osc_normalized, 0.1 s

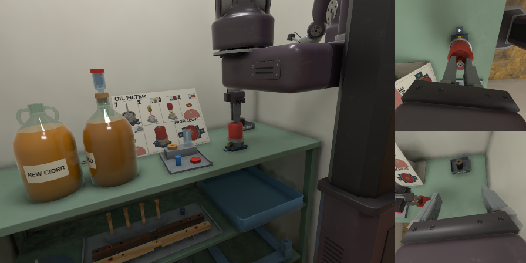R 398 -290 316, 67 7 -74, 11 -99 0, 90. L 418 -45 142, 0 0 -100, -97 26 1, 20. Base. Camera -354 499 361, 87 -40 -28, -43 -90 -6

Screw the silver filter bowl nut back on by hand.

[0.002, 0.000, -0.001, 0.000, 0.000, 0.000, -0.92, 0.002, -0.001, 0.003, -0.002, 0.002, 0.360, 0.56, 0.000, 0.000, 0.000]
